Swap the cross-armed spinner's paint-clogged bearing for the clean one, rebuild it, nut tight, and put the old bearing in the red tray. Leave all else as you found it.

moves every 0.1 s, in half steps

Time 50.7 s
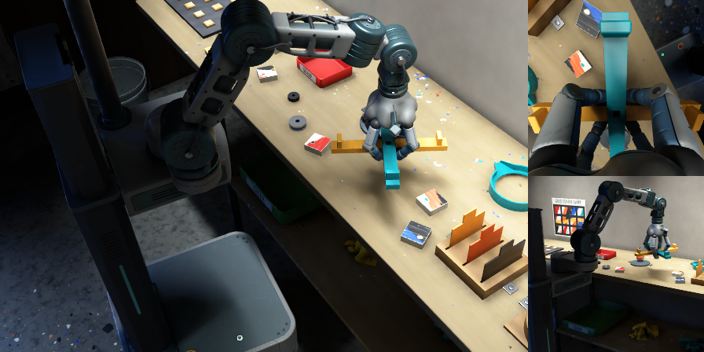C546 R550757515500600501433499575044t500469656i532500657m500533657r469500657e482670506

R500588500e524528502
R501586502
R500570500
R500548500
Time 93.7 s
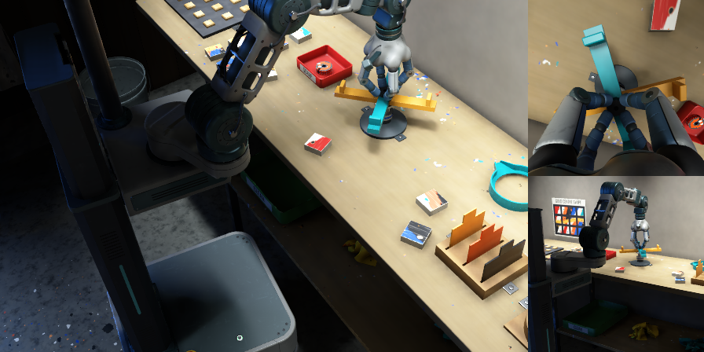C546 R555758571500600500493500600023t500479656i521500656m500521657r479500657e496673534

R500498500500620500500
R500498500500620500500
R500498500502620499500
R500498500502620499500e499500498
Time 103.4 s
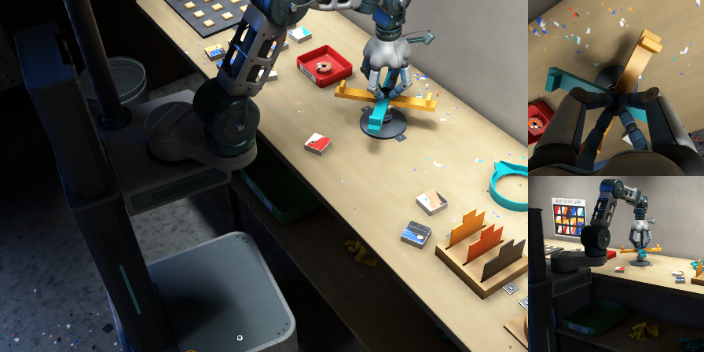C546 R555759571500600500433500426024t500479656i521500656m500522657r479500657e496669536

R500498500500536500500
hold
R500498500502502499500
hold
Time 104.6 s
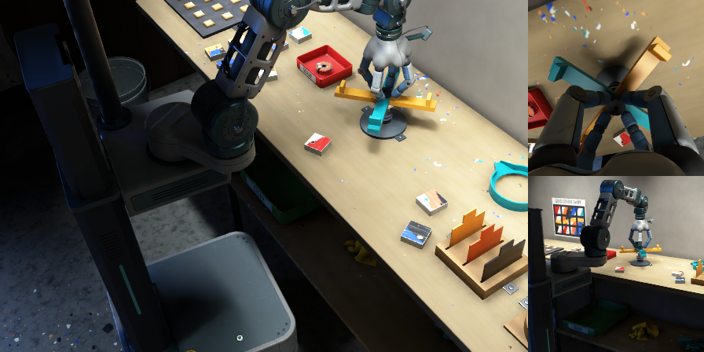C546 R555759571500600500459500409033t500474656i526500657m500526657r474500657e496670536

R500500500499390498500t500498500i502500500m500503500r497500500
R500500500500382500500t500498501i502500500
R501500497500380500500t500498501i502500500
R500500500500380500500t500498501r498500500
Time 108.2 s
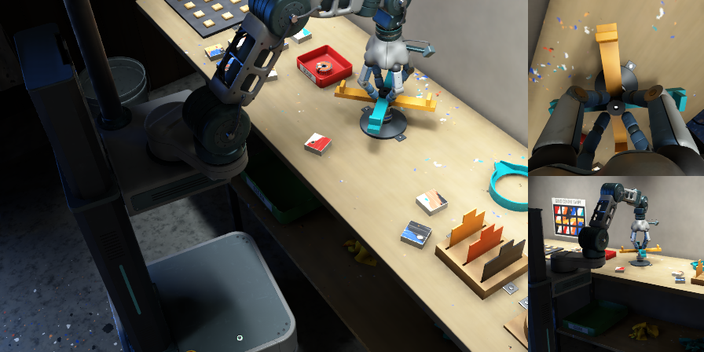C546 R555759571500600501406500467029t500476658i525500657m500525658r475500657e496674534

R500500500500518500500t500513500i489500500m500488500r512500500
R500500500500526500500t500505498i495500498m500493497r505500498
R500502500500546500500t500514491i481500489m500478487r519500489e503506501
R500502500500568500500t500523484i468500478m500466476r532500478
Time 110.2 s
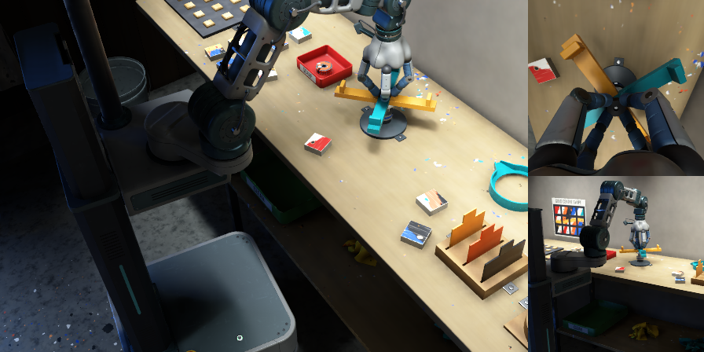C546 R555759571500600500597500477023t500479657i521500657m500521657r479500657e496671535

R502498499500618500500
R502498499500618500500
R502498499502620499500
R502498499502620499500
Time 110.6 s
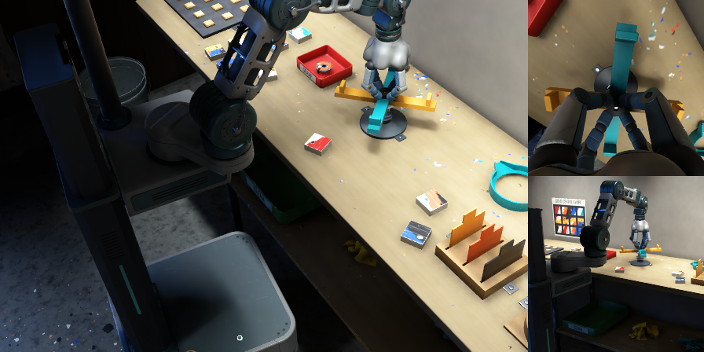C546 R555759571500600500545500411023t500480657i521500657m500521657r479500657e496671535

R502498499500620500500
R502498499500620500500e499502498
R502498499502620499500
R502498499502614499500
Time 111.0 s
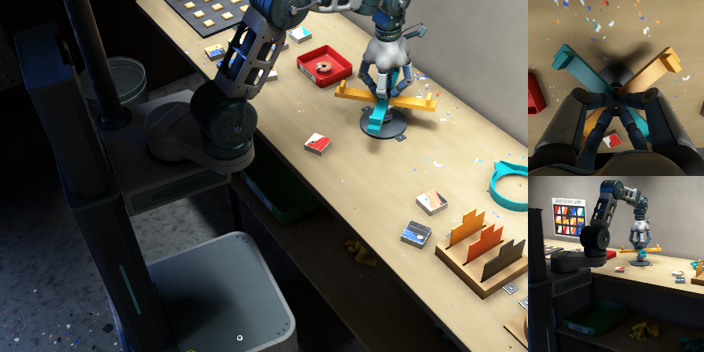C546 R555759571501600500460500408023t500480656i521500657m500521657r479500657e496671536

R502498499501594502500t500523487i466500476m501463474
R500498500500570500500
R500498500500538500500
hold
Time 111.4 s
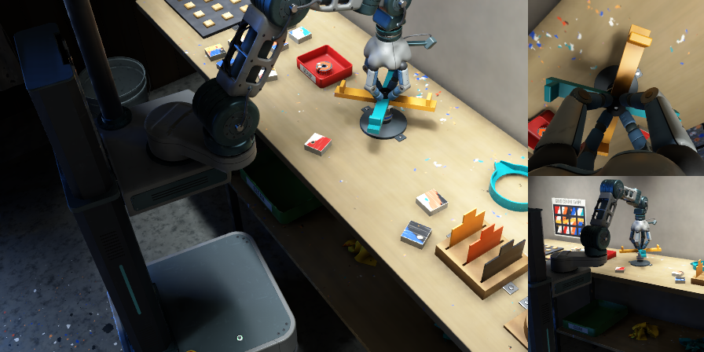C546 R555759571500600500426500433023t500480657i521500657m500521657r479500657e496670536

Rt500518491i472500483m501470481r527500484
Rt500516492i475500485m501473483r524500486
Rm501473483
Rm501472483r524500486
Rm501472483
R500496500t500516492m501472484
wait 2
Rt500508497i487500494m501485493r513500494
R500496500502496499500t500499500i499500500m500500499r500500499
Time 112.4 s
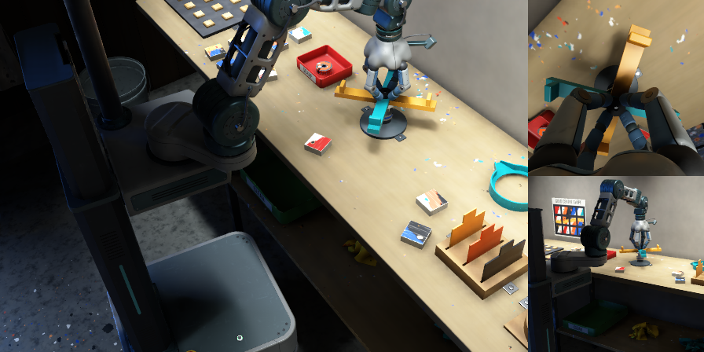C546 R555759571500600500426500433024t500479657i522500657m500522657r478500657e496670536

R500496500500488500500t500498500i502500500m500502500r498500500
R500498500499476498500t500496500i504500500m500504500r496500500
R500498500499456498500t500494500i506500500m500506500r494500500
R499498498500434500500t500494500i507500500m500506500r494500500
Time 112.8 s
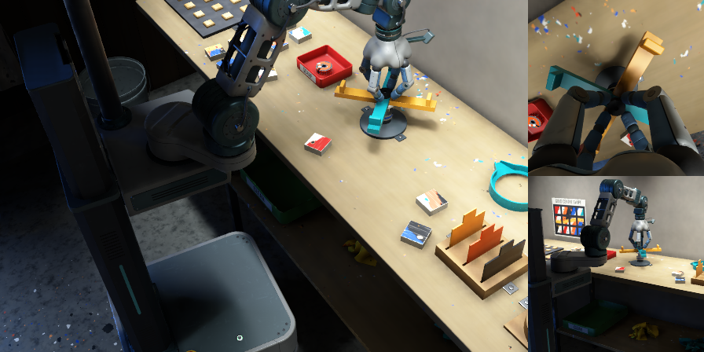C546 R555759571501600500440501420033t500475657i525500657m500526658r474500657e496670536

R500500500500410500500i504500500r496500500
R500502500500394500500m500501500e501508495
R500500500500386500500
R499500498500384500500
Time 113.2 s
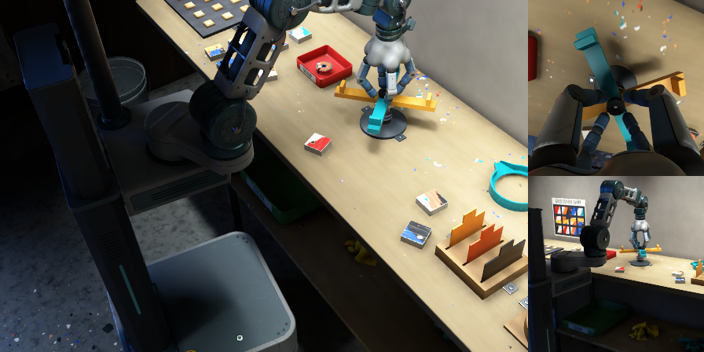C546 R555759570500600501520501402040t500471657i529500657m500530658r470500657e496671535

R500500500500384500500
R500500500499384498500
R500500500499386498500
R500500500498386501500e501510497
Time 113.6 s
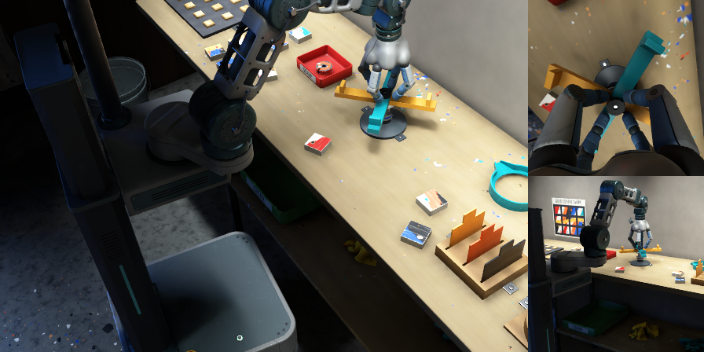C546 R555759571501600500587500450040t500471657i529500657m500529658r470500657e496671535

R500500500498384501500
R499500498500384500500
R499500503500386500500
R501500502500386500500
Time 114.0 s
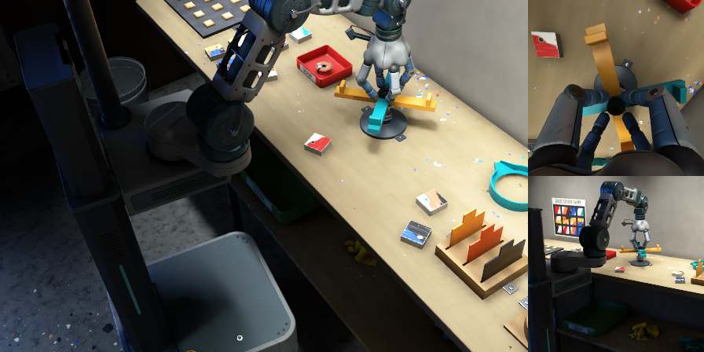C546 R555759571500600500598500522040t500471657i529500657m500529658r470500657e496672535

R500500500500384500500
R499500498499388498500e499508498
R500500500499408498500
R500500500500434500500
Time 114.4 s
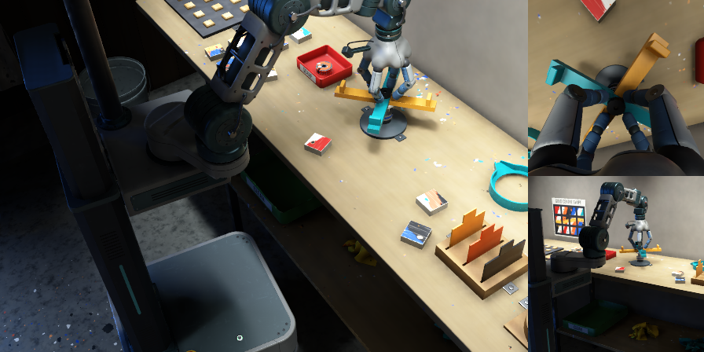C546 R555759571501600500553499585040t500471657i529500657m500529658r470500657e496673534

R500500500500464500500
R500500500
hold
hold
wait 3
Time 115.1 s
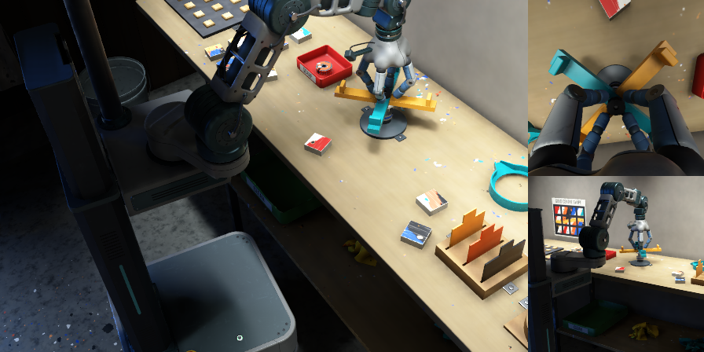C546 R555759571501600500539499592040t500471657i529500657m500529658r470500657e496673534

R500502500
hold
hold
hold
R500498500500504500500t500511500i489500500m500488500r511500500
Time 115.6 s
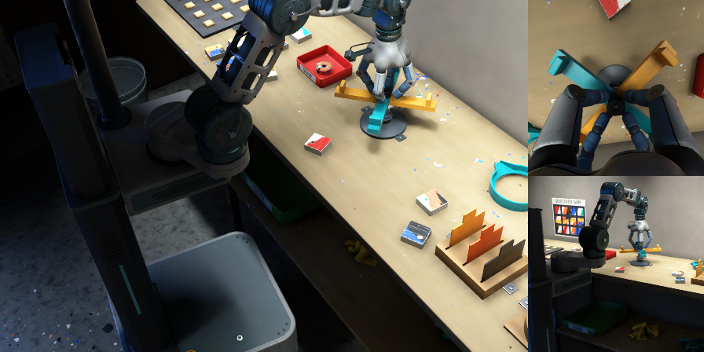C546 R555759571500600500540499592040t500471657i529500657m500529658r471500657e496673534

R500498500500508500500
R500500500500516500500t500512500i488500500m500487500r511500500
R500500500500528500500t500504498i494500497m500493497r505500498
R500502500500548500500t500514492i479500488m500478487r520500489
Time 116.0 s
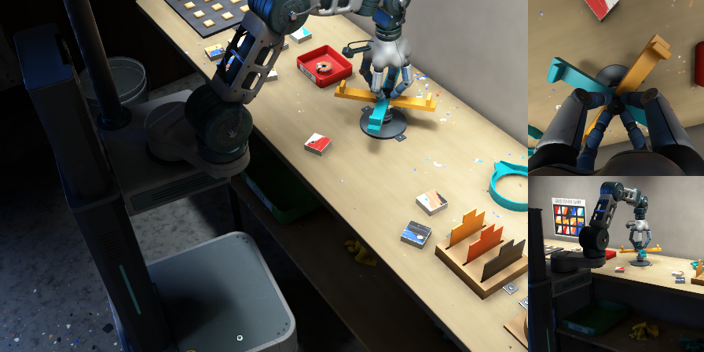C546 R555759571501600500551499586027t500477659i524500659m500523660r477500659e496673534

R500504500500568500500t500523485i467500477m500465476r532500478
R500502500500586500500t500525484i463500474m500462473r535500475
R500500500501596502500t500524486i465500477m500463475r534500477
R500498500501602502500i465500477e502502499
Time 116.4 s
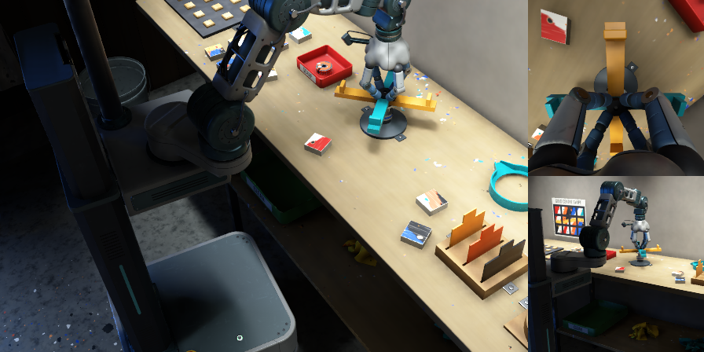C546 R555759571500600500590499543024t500478656i522500657m500521658r479500657e496672535

R500498500500604500500m500464475
R500498500500604500500
R500498500500604500500
R500498500501604502500
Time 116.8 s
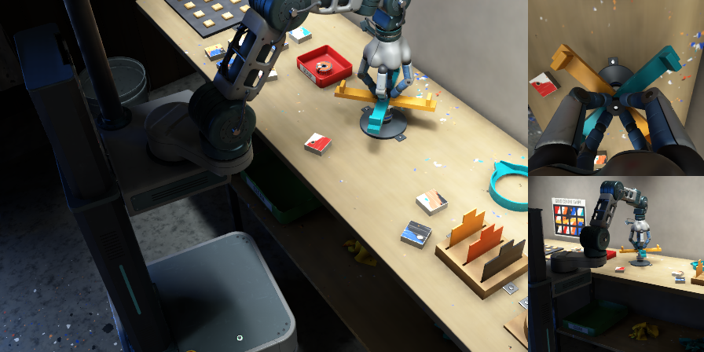C546 R555759571500600500592499460024t500478656i522500657m500521658r479500657e496672535

R500498500503604501500e502502496
R500498500502604499500
R500498500500602500500
R501498502500586500500
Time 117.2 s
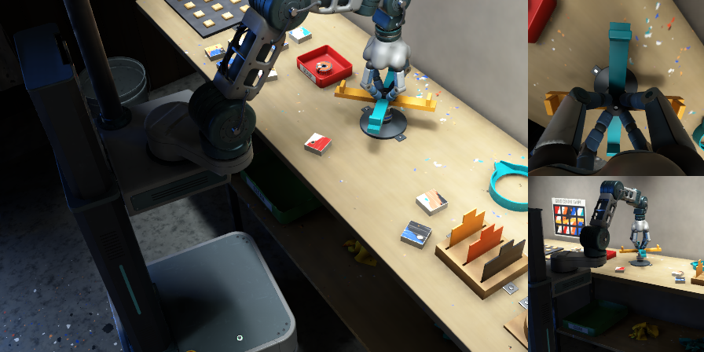C546 R555759571500600500542500409023t500479656i521500657m500521657r479500657e496671535

R500498500500562500500
R500498500500536500500
hold
hold
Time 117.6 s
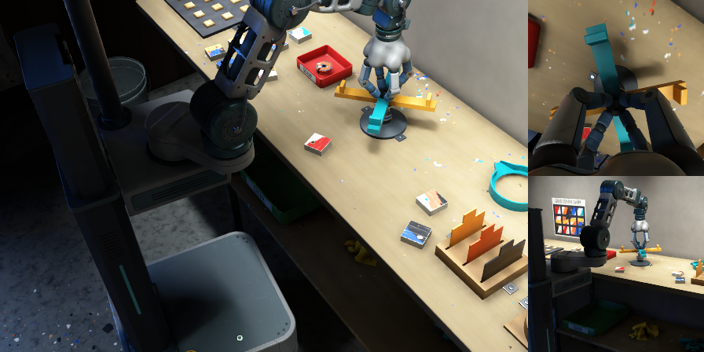C546 R555759571500600500523500403023t500479656i521500657m500521657r479500656e496671536

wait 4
R500496500
hold
hold
Rt500512495i482500491m500480490r518500491
Rt500499500i501500500m500499500r501500500
Rt500498500i502500500m500502500r498500500
R500496500t500496500i504500500m500504500r496500500
